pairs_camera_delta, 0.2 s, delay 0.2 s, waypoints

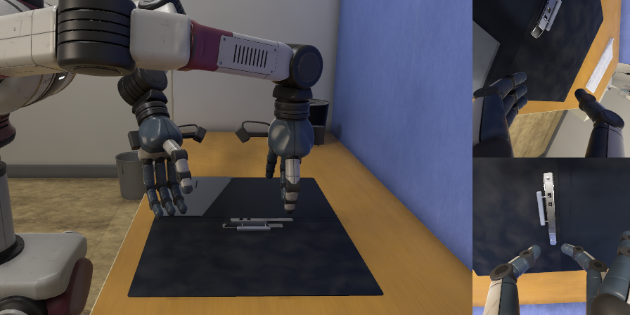R 92 72 816, -1 96 28, -3 -28 96, 33, tips 0 -26 145, 23 102 129, 0 24 146, -23 102 129. L -101 66 781, 32 88 -34, 38 -45 -81, 80, tips 0 49 145, 23 -48 147, 0 -48 147, -23 -48 147. Camera 354, 1 -96 -28

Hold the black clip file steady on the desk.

R: position x=+0 y=+5 z=+1 rotation rx=+0.1 ry=+0.0 rz=-0.1 grip=-1 thumb thumb_x=+0 thumb_y=+0 thumb_z=+0 index index_x=+0 index_y=+0 index_z=+0 middle middle_x=+0 middle_y=+0 middle_z=+0 ring ring_x=+0 ring_y=+0 ring_z=+0 | L: position x=+0 y=+4 z=+1 rotation rx=+0.7 ry=+0.5 rz=+0.0 grip=+1 thumb thumb_x=+0 thumb_y=+0 thumb_z=+0 index index_x=+0 index_y=+0 index_z=+0 middle middle_x=+0 middle_y=+0 middle_z=+0 ring ring_x=+0 ring_y=+0 ring_z=+0
